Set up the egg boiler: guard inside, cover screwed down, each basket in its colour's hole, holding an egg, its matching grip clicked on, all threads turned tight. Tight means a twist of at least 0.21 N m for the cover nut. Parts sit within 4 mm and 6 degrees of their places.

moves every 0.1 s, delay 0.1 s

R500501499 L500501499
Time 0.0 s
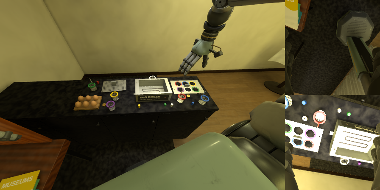C548 R570575368500600500407500463126t500425645i523574647m500574647r477574647e601493299 L387572266499600501592500538126t500576645i523426647m500426647r477426647e387491189 E478549

R500498499 L500498499
R500490499e498489500 L500491498e502489501
R501482498e499481500 L500483498e501481501
R501477498e498477500 L501478498e501477501
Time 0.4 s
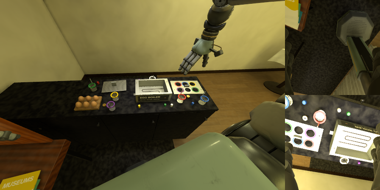C549 R570574368500600500407500463126t500425645i523574647m500574647r477574647e601492298 L387571266499600500592500538126t500576645i523426647m500426647r477426647e388490189 E478549

R500477498e497477500 L501477498e503477501
R500479499e497477500 L500479499e503477501
R500484499e499480501 L500485499e499479502
R500492499e500487502 L500493499e497487502
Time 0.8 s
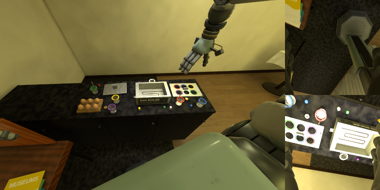C548 R570573368500600500407500463126t500425645i523574647m500574647r477574647e600492298 L387571266499600500592500538126t500576645i523426647m500426647r477426647e388490189 E478549

hold
hold
hold
hold
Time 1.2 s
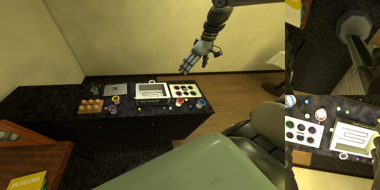C549 R570575368500600500407500463126t500425645i523574647m500574647r477574647e601493298 L387572266500600500592500538126t500576645i523426647m500426647r477426647e387491189 E478549

hold
B504499496
B513497488
R500502501 B524495479
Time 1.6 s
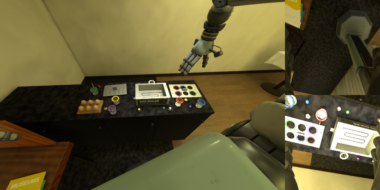C548 R570574368500600500407500463126t500425645i523574647m500574647r477574647e601493301 L387572266500600501592500538126t500576645i523426647m500426647r477426647e387491192 E478549

B534493470
B541491463
B547489458
B551488455
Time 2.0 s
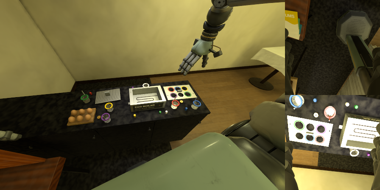C548 R570574368500600500407500463126t500425645i523574647m500574647r477574647e601493300 L387572266500600501592500538126t500576645i523426647m500426647r477426647e388491190 E478549

B551488455
B550488455
B545489458
B538491464
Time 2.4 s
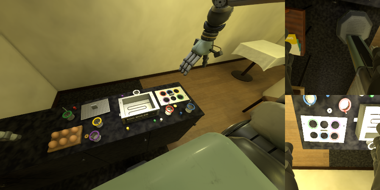C549 R570575367500600500407500463126t500425645i523574647m500574647r477574647e602493297 L387572265500600500592500538126t500576645i523426647m500426647r477426647e388491188 E478549

B532493471
B523495479
B512497489
hold
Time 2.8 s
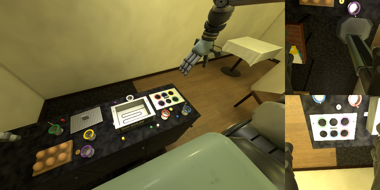C549 R570575367500600500407500463126t500425645i523574647m500574647r477574647e602493296 L387572265499600500592501538126t500576645i523426647m500426647r477426647e387491187 E478549

hold
hold
hold
hold
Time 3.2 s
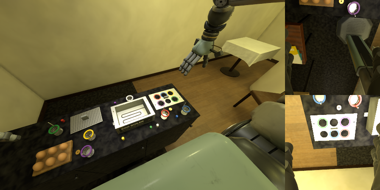C548 R570574368500600500407500463126t500425645i523574647m500574647r477574647e601493300 L387572266499600501592500538126t500576645i523426647m500426647r477426647e387491190 E478549

hold
hold
hold
hold
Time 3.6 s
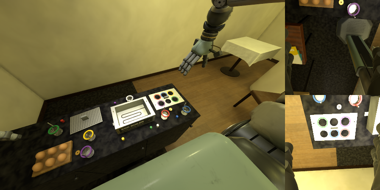C549 R570575367500600500407500463126t500425645i523574647m500574647r477574647e601493298 L387572266500600500592500538126t500576645i523426647m500426647r477426647e387491189 E478549

hold
E509501
E532504
E560507
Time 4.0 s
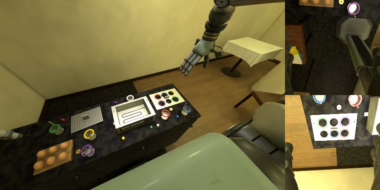C549 R576574365500600500406500467126t500425645i523574647m500574647r477574647e604493295 L388572271500600500594500534126t500576645i523426647m500426647r477426647e385491195 E481549

E578510
E575509
E550506
hold
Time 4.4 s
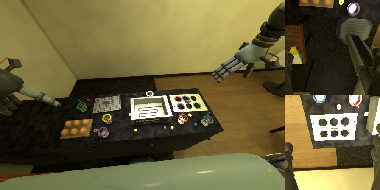C551 R612574336500600500400500496126t500425645i523574647m500574647r477574647e618492261 L405571303500600501600500504126t500576645i523426647m500426647r477426647e380490231 E498551

hold
hold
hold
hold
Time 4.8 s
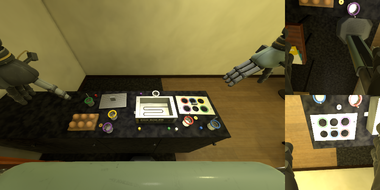C551 R616574333500600500400500500126t500425645i523574647m500574647r477574647e619492257 L407571306500600501600500501126t500576645i523426647m500426647r477426647e380490235 E500552

hold
hold
L499501499
L497501500501498499500
L495501502502495497500
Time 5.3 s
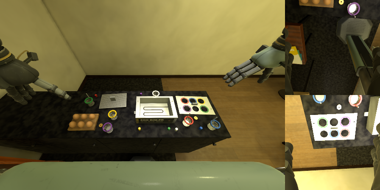C551 R616574333500600500400500500126t500425645i523574647m500574647r477574647e619492257 L407571306500600501600500502126t500576645i523426647m500426647r477426647e379490234 E500552

L492502503502492495500
L489502503503490494500
L487503505503487493500
L485505506503485491500e486517491
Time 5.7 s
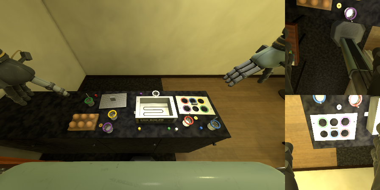C551 R616574333500600500400500500126t500425645i523574647m500574647r477574647e618492257 L403571308507600505599492515126t500576645i523426647m500426647r477426647e373497231 E500552

L484507507503484490500e485521490
L483510508503483488500e482527491
L483513509502482487500
L484517511501480486500
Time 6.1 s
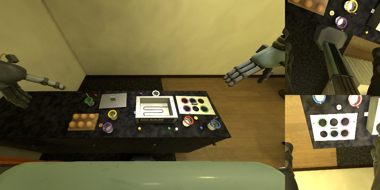C551 R616574333500600500400500500126t500425645i523574647m500574647r477574647e619492257 L397575312522597513589474538126t500576645i523426647m500426647r477426647e366509227 E500552

L485522512499479485500
R500501499 L488526513498480484500e482543504
L493530515496481484500e483546509
L500534518494482484500e486546515
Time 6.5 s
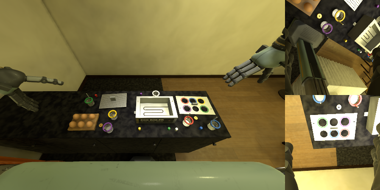C551 R616574333500600500400500500126t500425645i523574647m500574647r477574647e619492257 L391585318540589521564456563126t500576645i523426647m500426647r477426647e358528229 E500552

L506538520492484484500e489546521
L512540522491485485500e493546526
L520542524489486487500e496545532
L527540525487489488500e501542538
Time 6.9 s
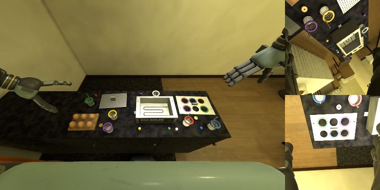C551 R616574333500600500400500500126t500425645i523574647m500574647r477574647e619492257 L394602328556580522535454582126t500576645i523426647m500426647r477426647e354548239 E500552

L533541526486491490500e505537544
L538539526485492493500e509531549
L541535525485494496500e514524550
L543532524485495499500e518516552
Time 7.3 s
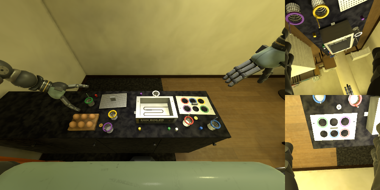C551 R616574333500600500400500500126t500425645i523574647m500574647r477574647e619492257 L409619340565575512517470594126t500576645i523426647m500426647r477426647e358562260 E500552

L543529523486496503500e522510552
L539526521488497506500e524503551
L535522519489498509500e528498549
L530517518490498511500e530490547
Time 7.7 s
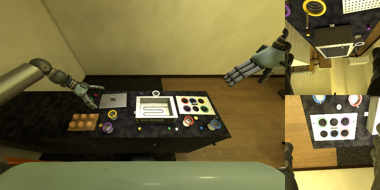C551 R616574332500600500400500500126t500425645i523574647m500574647r477574647e619492256 L427632350561579499513491599126t500576645i523426647m500426647r477426647e368564281 E500552

L525515518492497513500e531486545
L518510519494496515500e532483539
L512506518496496516500e532480534
L506502518498497516500e532478529
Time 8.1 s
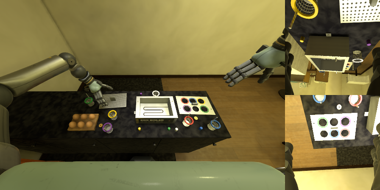C551 R616574332500600500400500500126t500425645i523574647m500574647r477574647e619492256 L436638359544589491508506599126t500576645i523426647m500426647r477426647e381557298 E500552

L502499520500496516500e531475527
L498495520501495516500e530476523
L495492519502496515500e530477519
L494491518503496514500e526478515
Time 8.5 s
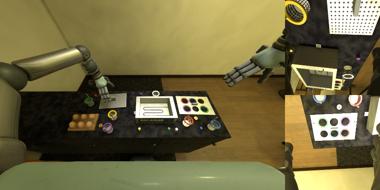C551 R616574332500600500400500500126t500425645i523574647m500574647r477574647e619492256 L436637368522597492500508600126t500576645i523426647m500426647r477426647e394548308 E500552

L493490516504496512500e522482511
L493489514503496510500e520484509
L493490511503497508500e518488508
L494492509503498507500e514488505
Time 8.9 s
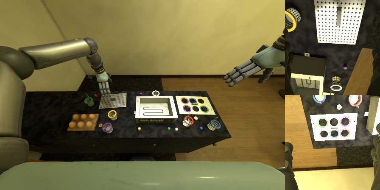C551 R615574332500600500400500500126t500425645i523574647m500574647r477574647e618492256 L433631376506600497493503600126t500576645i523426647m500426647r477426647e401540312 E500552

L495495505502499505500
L498497502501499502500
hold
hold
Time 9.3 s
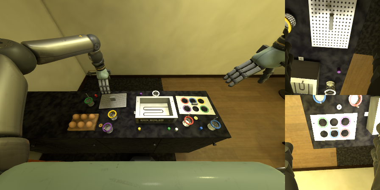C551 R615574332500600500400500500126t500425645i523574647m500574647r477574647e618492256 L431629378500600500491500600126t500576645i523426647m500426647r477426647e403538313 E500552

hold
hold
L499501498
L499502497
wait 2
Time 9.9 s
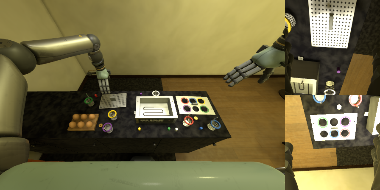C551 R615574332500600500400500500126t500425645i523574647m500574647r477574647e619492256 L431629378500600500491500600126t500576645i523426647m500426647r477426647e403538312 E500552

hold
hold
R502500498500501500500
R506500497501503501500
R509501495502506502500
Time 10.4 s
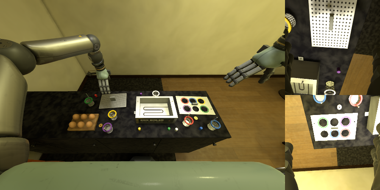C551 R617574332499600501400499502126t500425645i523574647m500574647r477574647e619492255 L431630378500600500491500600126t500576645i523426647m500426647r477426647e403538312 E500552

R513501493502507502500
R517501492503509502500e506504491
R519503492503511503500e508505488
R521505490503512505500e510509487
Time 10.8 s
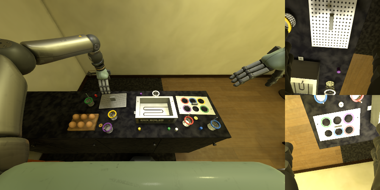C551 R624574330495600505401495515126t500425645i523574647m500574647r477574647e624495250 L431629378500600500491500600126t500576645i523426647m500426647r477426647e403538312 E500552

R523508489504514506500e513513485
R524510488504515506500e514515484
R525513487503516506500e514517485
R524518487503517508500e515521485
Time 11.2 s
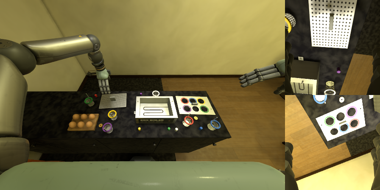C551 R635578325487598512408484537126t500425645i523574647m500574647r477574647e630503242 L431629378500600500491500600126t500576645i523426647m500426647r477426647e403538313 E500552

R521522487502517509500
R518526488502517510500
R514529490501517510500
R509535492500517511500
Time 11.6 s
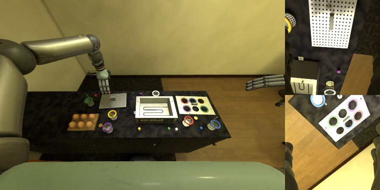C551 R644589321476595520425469558126t500425645i523574647m500574647r477574647e638516235 L431629378500600500491500600126t500576645i523426647m500426647r477426647e403538313 E500552

R504539496499516512500
R497541499499514513500e513540500
R491542503498513513500e512543503
R485544508496512512500e510542509
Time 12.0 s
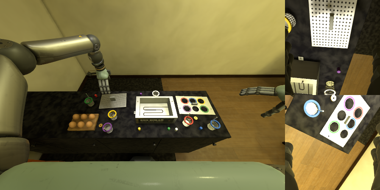C551 R643607321462589525448457574126t500425645i523574647m500574647r477574647e643534234 L431630378500600500491500600126t500576645i523426647m500426647r477426647e403538313 E500552

R479542512495510511500e507539515
R472541517495509511500e504539521 L498501499
R468537520495507510500e501536525
R464534523494505509500e499534531
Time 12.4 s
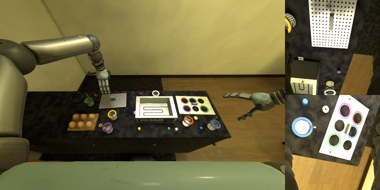C551 R633625329451584524466456583126t500425645i523574647m500574647r477574647e645549242 L431629378500600500491500600126t500576645i523426647m500426647r477426647e402538313 E500552

R461531525493504507500e496529534
R460526527493503505500e493522537
R459519529494501503500e491517540
R461516527493501501500e489511542
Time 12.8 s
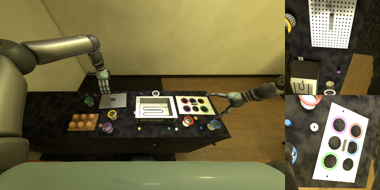C551 R615637341444581517474463589126t500425645i523574647m500574647r477574647e642560257 L431629378500600500491500600126t500576645i523426647m500426647r477426647e402538312 E500552

R463513525492501499500e486505542
R467509524493501497500e485499540
R473506523494500494500e483494539
R478502521494500492500e482491540
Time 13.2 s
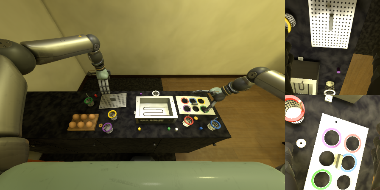C551 R601642352447585508473475593126t500425645i523574647m500574647r477574647e636560274 L431629378500600500491500600126t500576645i523426647m500426647r477426647e403538312 E500552

R484500519494501491500e480487535
R493500515495502489500e483484532
R501499512495503488500e482483527
R507496510496503487500e483480524
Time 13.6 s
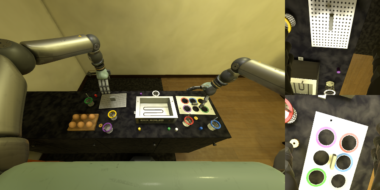C551 R598642359461592501473488596126t500425645i523574647m500574647r477574647e629554287 L431629378500600500491500600126t500576645i523426647m500426647r477426647e403538312 E500552

R511493510497504487500e484479521
R513491510498504487500e483481519
R515490509498504487500e483481518
R514487509499504489500e484480515
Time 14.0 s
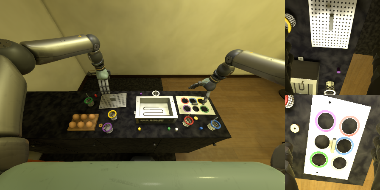C551 R604638364480598499478497597126t500425645i523574647m500574647r477574647e623545294 L431629378500600500491500600126t500576645i523426647m500426647r477426647e403538312 E500552

R515486508500504490500e486482512
R515487506500503490500e487485511
R513487505500503491500e488488510
R511489504501503493500e490490508
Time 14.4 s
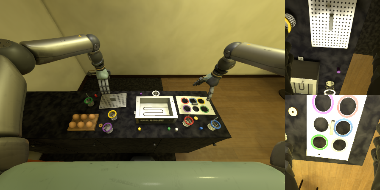C551 R611632368494600499483500599126t500425645i523574647m500574647r477574647e619538297 L431630378500600500491500600126t500576645i523426647m500426647r477426647e403538312 E500552

R508492503501502495500e491492507
R506493502501501496500e492492506
R503496500
R500499499500500499500
